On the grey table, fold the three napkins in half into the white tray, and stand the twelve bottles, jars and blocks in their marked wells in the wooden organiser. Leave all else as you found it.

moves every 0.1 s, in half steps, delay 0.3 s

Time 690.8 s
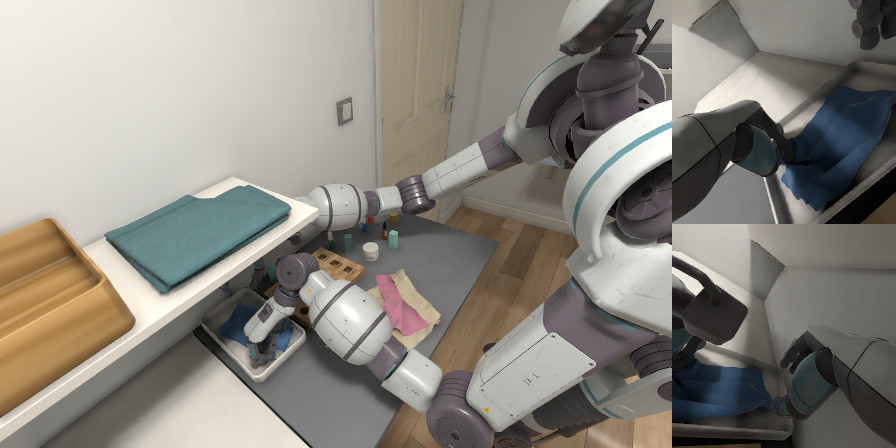C534 R413663417470594483419466452054t521521653i530595654m506595655e554638481 L438685376499600500578501563000t516438648i530443650m505430654e544668324

Lt510477488
hold
hold
hold
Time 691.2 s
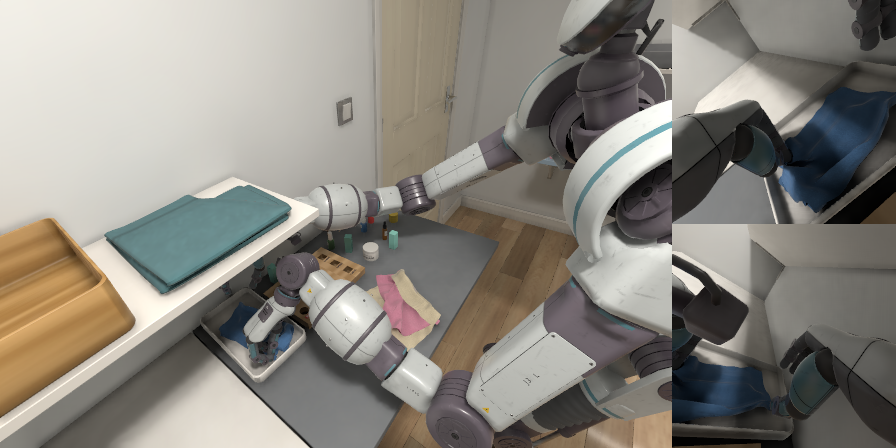C534 R413663417470594483419466452054t521521653i530595654m506595655e554638481 L438685376499600500578501563000t513438648i527443649m504429655e544668324

L500494500498500501500
L500488500498502501500
L500480500498502504500
L502474499496502505500
L503468501494504509500
L502468503492506510500
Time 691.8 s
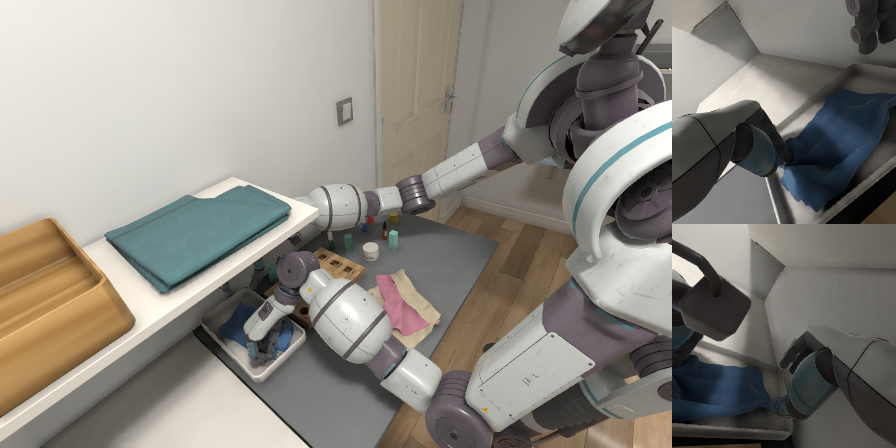C534 R413663417470594483419466452054t521521653i530595654m506595655e553638481 L438683376498600498578502562000t513438648i527443650m504429655e544667323

L504472502491506512500
L504474500491506512500
L504484500495504508500
hold
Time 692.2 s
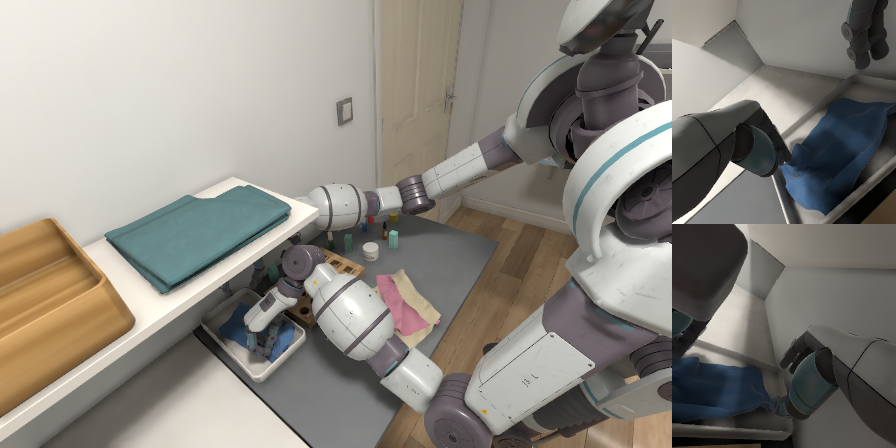C534 R413663417470594483419466452054t521521653i530595654m506595655e553638481 L438676376491599493580511559000t513438648i527443650m504429655e543667321

hold
L501500502t511478489i502511495
L502500503501498497500t510483492i503508497m502511495
L504502507504496495500t508501499i503498501m501504498
L504504507506496494500t505514504i503488505m500501500
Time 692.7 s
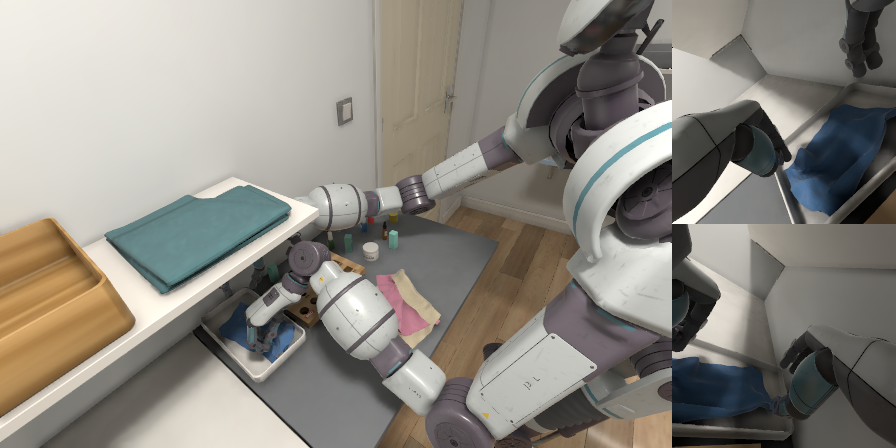C534 R413663417470594483419466452054t521521653i530595654m506595655e553638481 L439674376487599491581515557000t513438648i527443650m504429655e543667320

L504506507504496495500t502521505i501482506m500495501
L504508507503496493500t502517505i504485506m500497501
L504510507503496493500t503516503i502486503m501495500
L503510505506494494500t501505500i500497500m501499499
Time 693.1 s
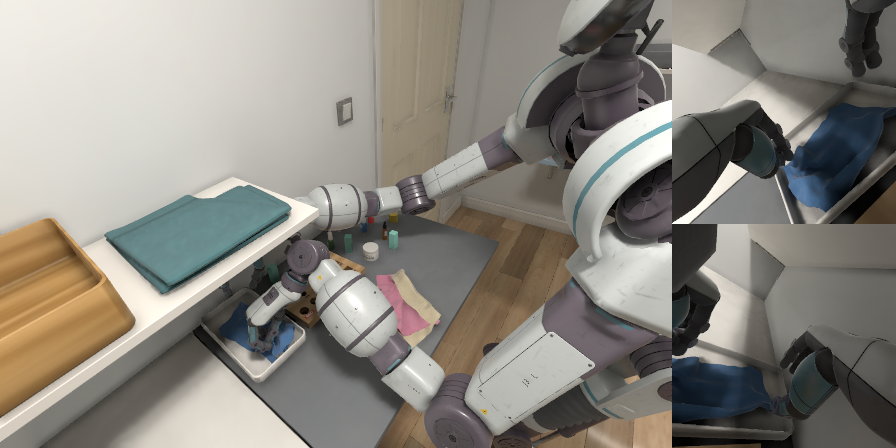C534 R413663417470594483419466452054t521521653i530595654m506595655e553638481 L440674377491599494580511560000t516441648i531442651m504429655e544667323

L502512503506494494500t501505500i499496499m501497499
L501514502504496495500t501502501i498498500
L501518502503496493500t501505501i498495500m500495500
L501520502504496495500t501502501i499497500m500497500
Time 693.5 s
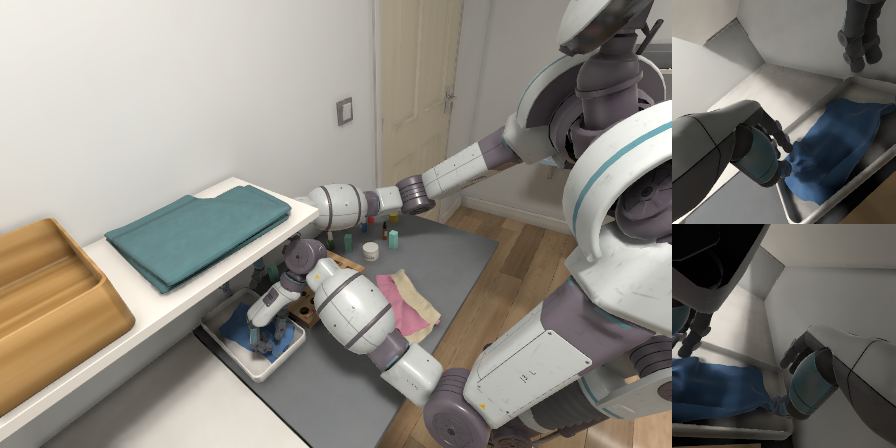C534 R413663417470594483419466452054t521521653i530595654m506595655e553638481 L441676379495600497578506563013t519459652i533425656m505425655e544667326

L501516502502498496500t501505500i499495499m500495500
L500514500t501507500i499493500m500493500
L500508500502500499500t502507501i499493500
hold
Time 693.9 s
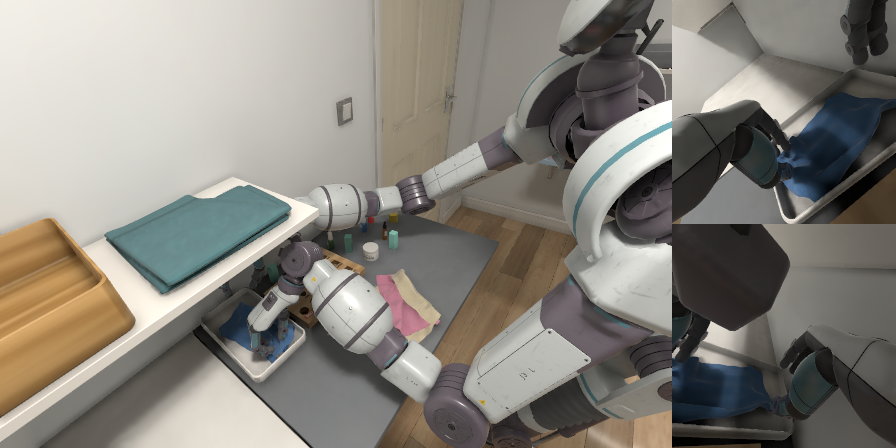C534 R413663417470594483419466452054t521521653i530595654m506595655e553638481 L441680379499600499576501565022t520463653i531421655m505420655e545668328

Lt501502500
hold
hold
L501504502t500501500i500499500m500499500
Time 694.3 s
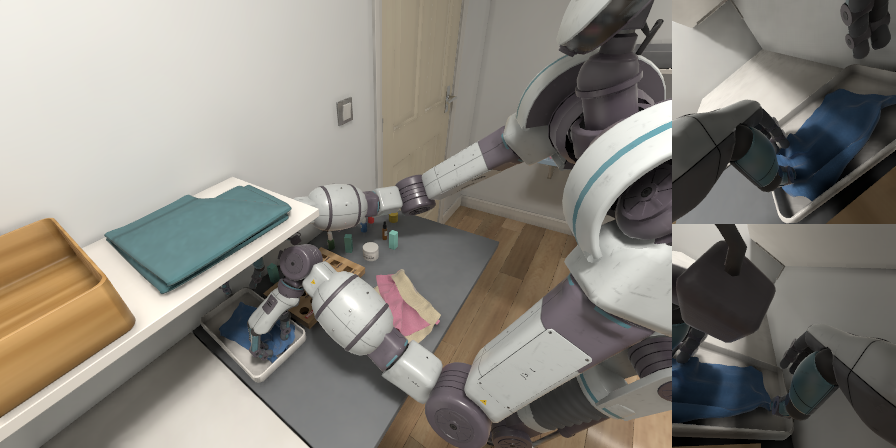C534 R413663417470594483419466452054t521521653i530595654m506595655e553638481 L441682379500600500576500565036t522470653i530414655m505414655e545668328

L502508503
L503510505
L502510503
hold
hold
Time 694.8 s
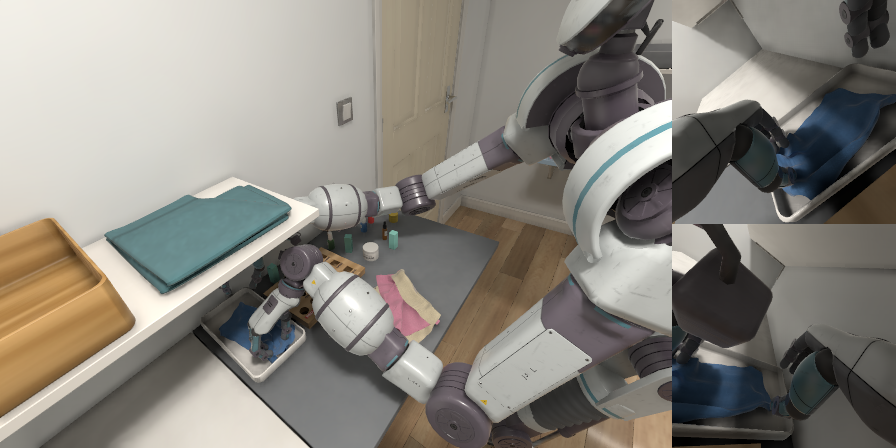C534 R413663417470594483419466452054t521521653i530595654m506595655e554638481 L441683380500600500576500565038t521471653i530413655m505413655e546668328

L500500500
hold
hold
hold
L500502500
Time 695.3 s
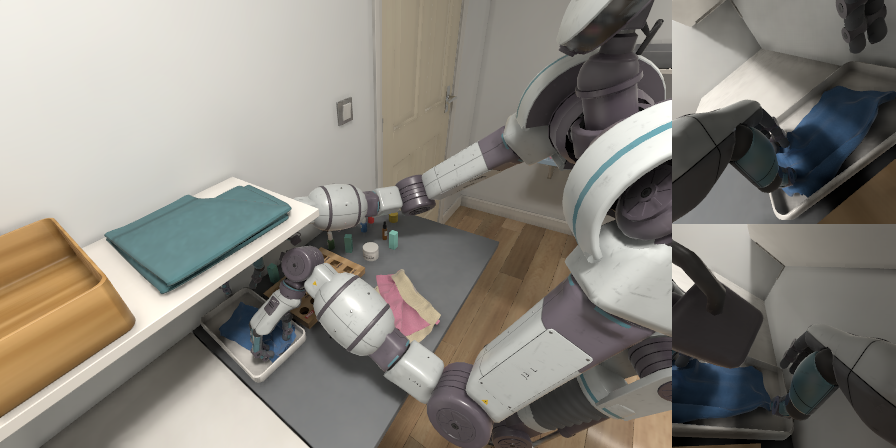C534 R413663417470594483419466452054t521521653i530595654m506595655e554638481 L442684380500600500576500565038t521471653i530413655m505413655e546668328

hold
L500504500
hold
L500504500
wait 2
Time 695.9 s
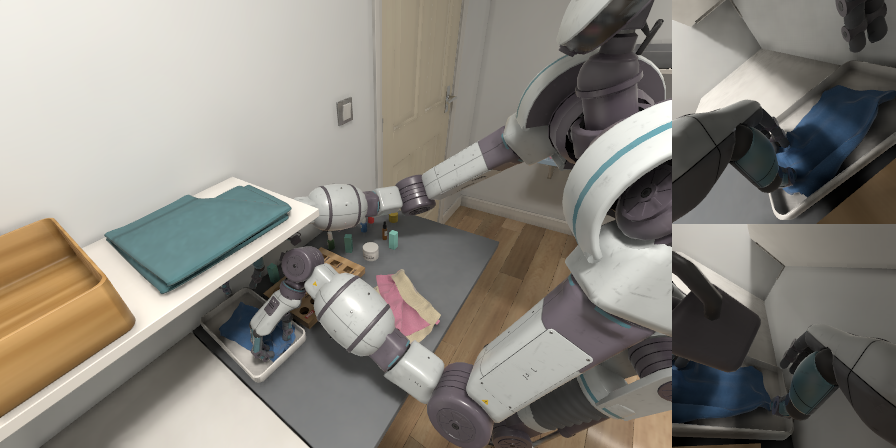C534 R413663417470594483419466452054t521521653i530595654m506595655e554638481 L442684380500600500576500565038t521471653i530413655m505413655e547669328

hold
Li500502500m500501500
L500502500t501488498i500509498m501504499
Lt502476494i499517496m501508498
L500504500t503469490i499520494m501511496
Lt502481494i500512496m500508497
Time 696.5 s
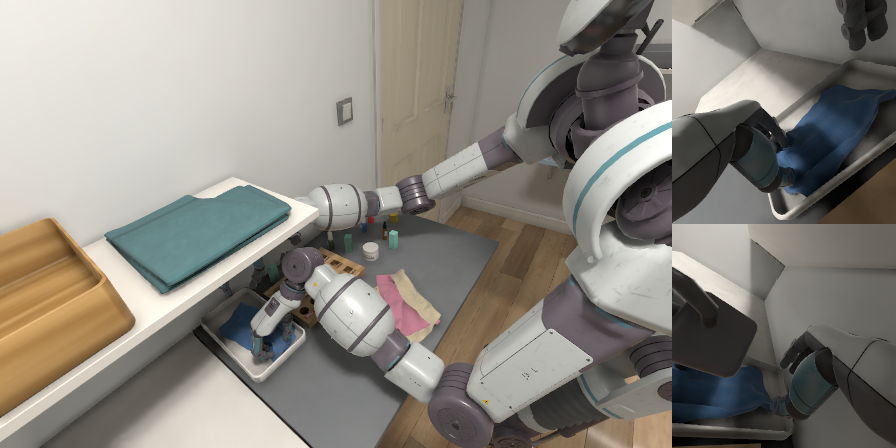C534 R413663417470594483419466452054t521521653i530595654m506595655e554638481 L442685380500600500576500565037t521471653i530414655m505413655e547669328

L500504500t500497500i500503500m500504500
Lt499504503i500500501m500499502
L500504500t499506503i500499501
Lt499506503i500498501m500500501
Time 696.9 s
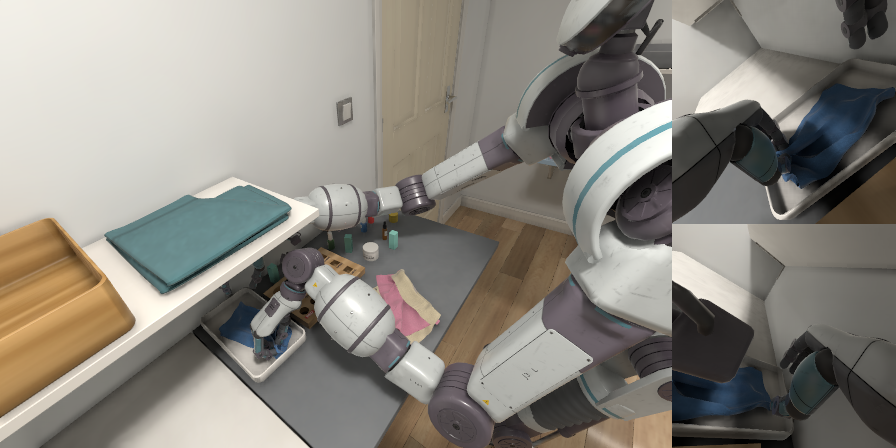C534 R413663417470594483419466452054t521521653i530595654m506595655e554638481 L442685380500600500576500565001t524448648i530429651m506424651e547669328

Lt499505502
Lt499506502i500498501
Lt499508502i500495502m499498501
Lt499511502i500492502m499495501
Lt499512502i500492501
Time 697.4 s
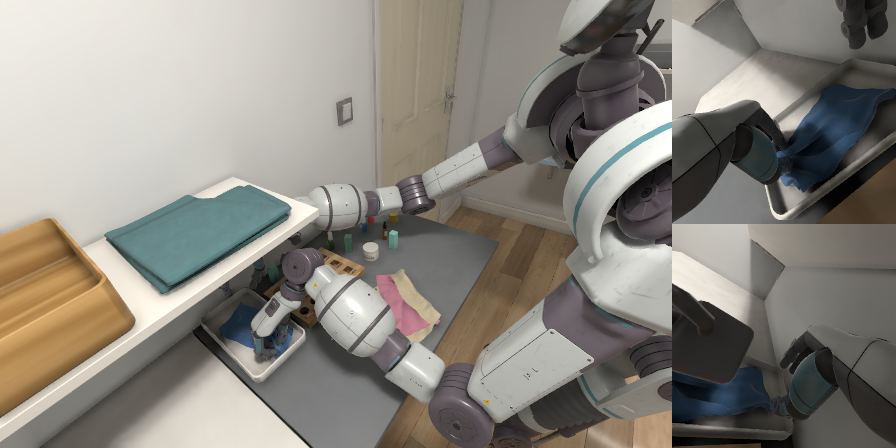C534 R413663417470594483419466452054t521521653i530595654m506595655e554638481 L442685380500600500576500565006t522453651i529428653m506424653e547669328

L500504500t499511502i501492501m500496501
L500504500t499510502i501493501m500497501
Lt500502501i500498501m500499501
L500504500t501492498i500505499m500503499
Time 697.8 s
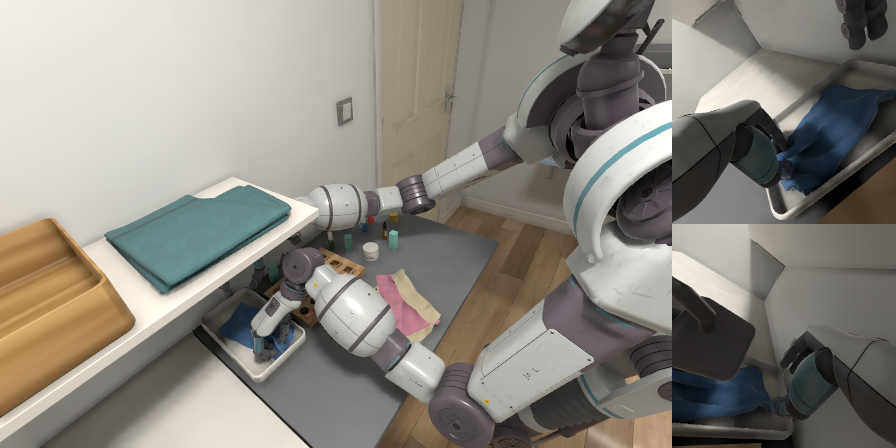C534 R413663417470594483419466452054t521521653i530595654m506595655e554638481 L442685380500600500576500565020t522461652i530421654m505420654e547669328

Lt502481495i499513497m500506498
L500502500t503475492i500516495m501508497
Lt503473489i500517493m501509496
L500500500t502479491i500514494m500508497
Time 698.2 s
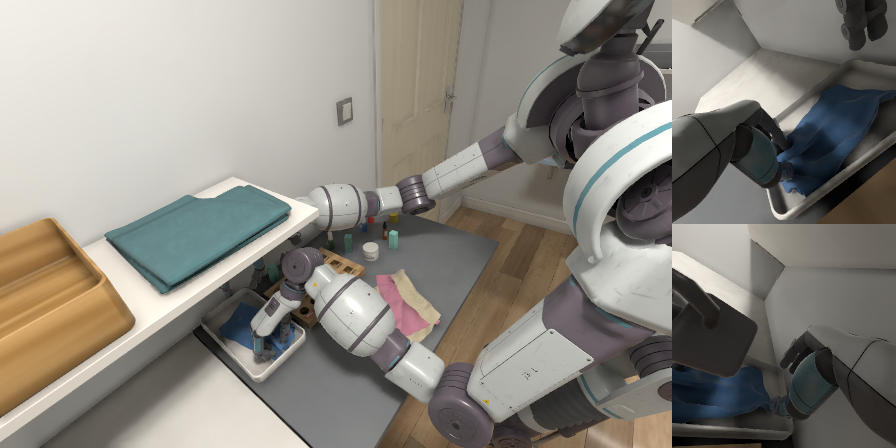C534 R413663417470594483419466452054t521521653i530595654m506595655e554638481 L442685380500600500576500565012t522455651i530424653m506422653e547669328

L500502500t502481492i499514495
L500504500t501484494i499513496m500503500
Lt501488496i499512497
L500504500t500494498i500509498m500500501
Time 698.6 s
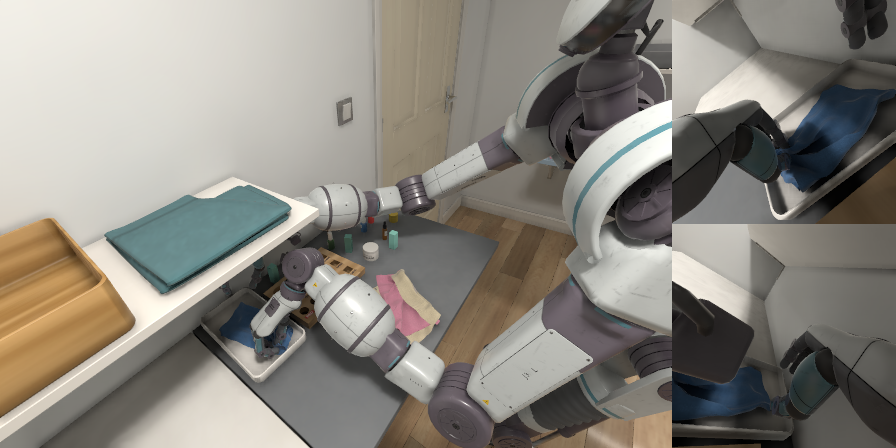C534 R413663417470594483419466452054t521521653i530595654m506595655e553638481 L442685380500600500576500565000t523446649i530427653m506430651e547669328

Lt500498500i500506499m500499502
Lt500501501i500504500
hold
L500504500t500501501i500502500
Lt501491497i500507497m500503499
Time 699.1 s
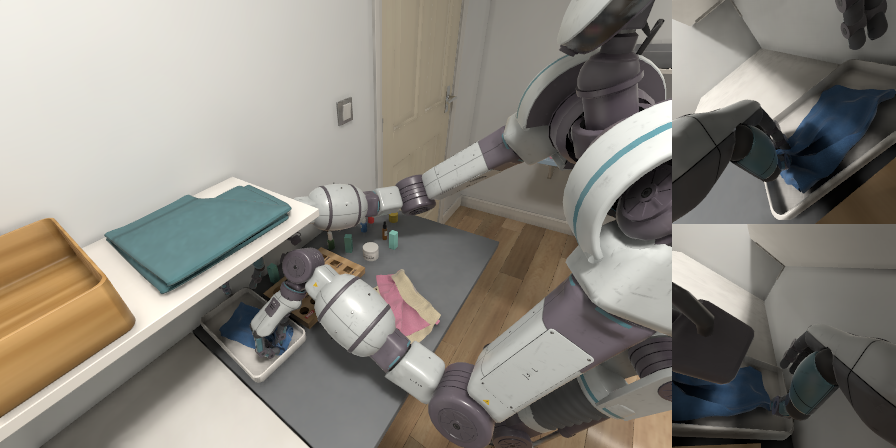C534 R413663417470594483419466452054t521521653i530595654m506595655e554638481 L442685380500600500576500565000t522448651i530429654m506429653e547669328

Lt502478491i499515494m500508497
L500502500t504470486i499521491m501510496
Lt504470485i499522490
L500504500m501507497
